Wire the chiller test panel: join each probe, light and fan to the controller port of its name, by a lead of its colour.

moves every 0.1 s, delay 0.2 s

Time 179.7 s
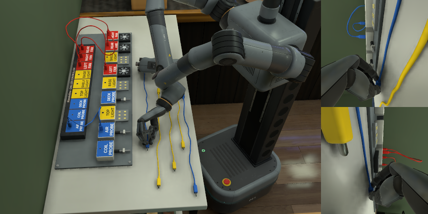C548 R482759548482560578402480492002t516538623i525561626m506552623r487540563e497666567 L489758439504561420596519519003t516463623i525440625m506448623r487460564e551658453

R501482500t503507498i499489497m500501501r500500497 L501482500
R500480500 L501481500t501497499i500506498m500499500r500500497
R500487500r500501497 L500487500i500505498m500498500r500499498
Rt502507498i499491497m500501500
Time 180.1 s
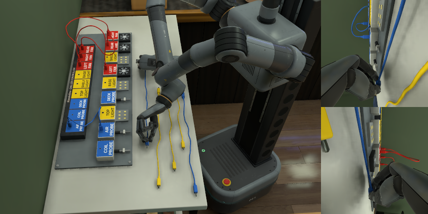C548 R482753548482560578402481492003t516537624i525560626m506552623r487540560e499661571 L489752439504561421596519519003t516464623i525440625m506448623r487460561e554653453

Rt502506498i499492497r500502499 L499500499t502496499i500504499m500499501
Rr500501501
hold
Rr500500502
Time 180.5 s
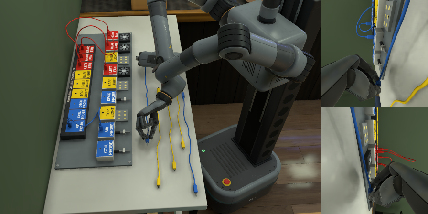C548 R482751548482560578402481492004t516536624i525559626m506553623r487542558e500660571 L489750439504561421596518519005t516465623i525440625m506446624r487459559e555652452

R498495497498501500500t503512497i499490497m500498499 L499495499502499501500t501491498i499507498m500502499r500500501
R494488492493502501500t504519494i499487496m500495498 L496488497506498502500t502484495i499510497m500506497
R488480486488503501500t504522492i499485495m500494497r500500499 L493479494511497503500t503480492i499512495m500507496r500499499
R484474480485504501500t504523491i498482493m500494497r500500498 L491473492515496505500i499513495r500499498
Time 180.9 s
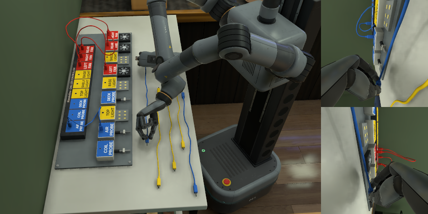C548 R481749547483562577402481494003t516537623i525560626m506552623r487542560e501659573 L488749438504562422596519520003t516464623i525440625m506447623r487459560e556650451

R481471475483505501500t505526488i498478491m500494496r500501497 L489471490517496505500t504478491i499518493m500505498r500499498
R479471473482505502500t506529486i498476490m500494496 L487471489518496505500t505476489i498520492m500507496r500499498
R477472472482505502500m500494496 L485472489518496505500t506474488i498521491m500508496
R476473470482505502500i498476490m500493496 L485473488517495505500
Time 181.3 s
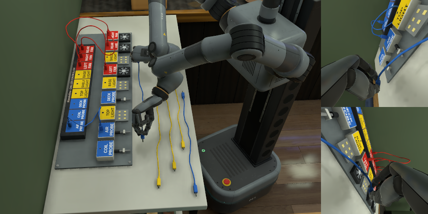C548 R474739538486578561402479505000t515540623i525560626m506548621r486543557e505654581 L484738435503578438593520530000t515461622i525439625m506452621r487457558e565644439

R475475469482505501500t508528487 L485474487517495506500
R475476468482505501500 L485475487517495506500i498521492
R474477466482505502500t508532483i498473488m500492495 L484476486518495505500
R473479465482505502500t509536480i498471487m500490494 L483479486518496505500
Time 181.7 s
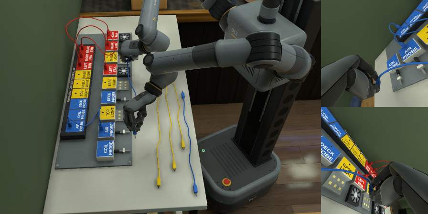C548 R464728524489591540404480518000t515540623i525560626m506548621r486543557e505653582 L478728430500592460589518541000t515461622i525439625m506453621r486457557e573644429

R471481464482505502500t510539477i498469486m500489493 L482480485518496506500
R470482463482505502500 L482482485517496506500t507473488i498522491
R470484462482505502500t510539477i497468485m500488493 L482484486517495505500
R470487461482504502500e495504479 L482486486517495505500t506476490i498521492m500505497r500500499
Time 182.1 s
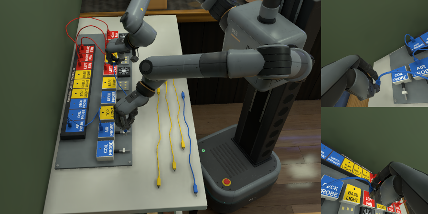C548 R452719508489598516406484530000t515540623i525561627m506547620r486543557e503654576 L471719425495599485585512551000t515461622i525439625m506453621r486457557e577649421

R470490461482504502500 L482489486517496505500t506480492i498519492m500504498
R469492460482505502500 L482492485517496506500t505484494i499517493m500502499
R468496460483505502500 L481496486517495506500
R468501461483505502500 L480501487517495505500i499517494
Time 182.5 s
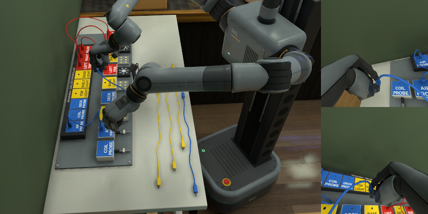C548 R439714490487599490409492540000t515541623i525561627m506547621r486543557e501657566 L463714420488599510581504559000t516461623i525440625m506453621r486457556e576657416

R467508463482505502500i497467484 L480508490518496505500t505480492i498518493m500503498
R467516466481505503500 L481516493518496506500
R470526475482505503500 L482527500516496506500t506476490i498520492m500505497
R475536489485504502500 L485539509515496505500t507472487i498522491m500507496e491527498
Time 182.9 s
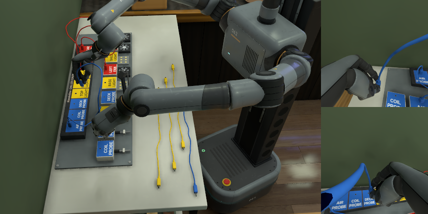C548 R425715473483593467412502548000t515540623i525561627m506546621r486543557e498666554 L454716416479592534576494564000t516461623i525440625m506453621r486457556e572668413

R482540502488503502500 L489543517512497503500t507469484i498525489m500509495
R490538510492503501500 L493539517507498502500t507473487i498523490m500506496
R496532511495502501500t510537479i497468485m500489493 L497531514504499502500t507474489i498522491
R499525508t509531485i498471488m500493496r500501499 L500525509503499502500t506481493i498519493m500502499
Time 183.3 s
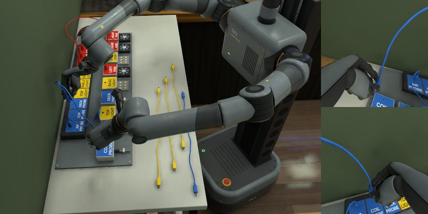C548 R415730468479584450415510552000t515540623i525561627m506546621r486543557e495675554 L448732420472582549574486566000t516460623i525439626m506454621r486457556e568679413

R501518504499500500500t508524490i498475490m500496498r500501498 L501518505t505484494i498518494m500501500
R501512502t507519493i498478492m500498499 L501513502
R500507501 L500506501
R500503501r500500501
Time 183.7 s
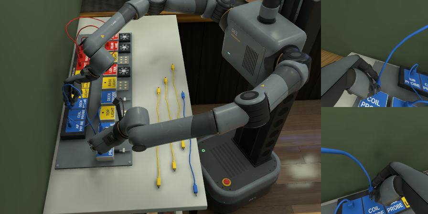C548 R414739471478582447416511553000t516539623i525560627m506546621r486544556e494678556 L447742424469580552573485566000t517461623i525439626m506454621r486457556e567683413

L501500500
hold
hold
hold
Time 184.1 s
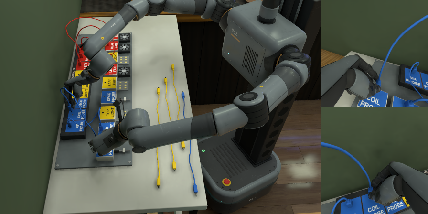C548 R414741471478582447416511553000t516538624i525560627m506546621r486544556e494679556 L447743424469580552573485566000t517462623i525440626m506454621r486457556e567684413

hold
hold
hold
hold
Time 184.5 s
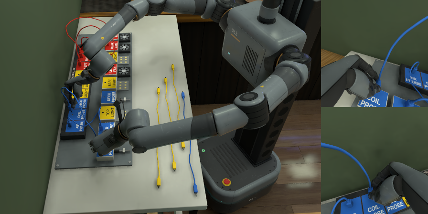C548 R414741471478582447416511553000t516538624i525560627m506546621r486544556e494679556 L448743424469580552573485567000t517462623i525440626m506454621r486457556e567684413

R501502499501500502500 L502502500499500501500
R501505499502500504500 L504504500498500502500
R501507499502500504500 L504505500
R501507500 L502506500498500501500
R500506500 L501505500
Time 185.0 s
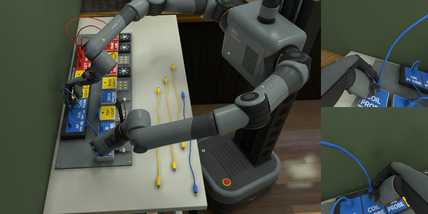C548 R414742471475582449415507553000t516538624i525560627m506546621r486544556e494678555 L448744424468580550573488567000t517462623i525440626m506454621r486457556e568683412

R500504501 L500504501
R500504501 L500504500
R501504500 L500504500
R500505499 L500505500
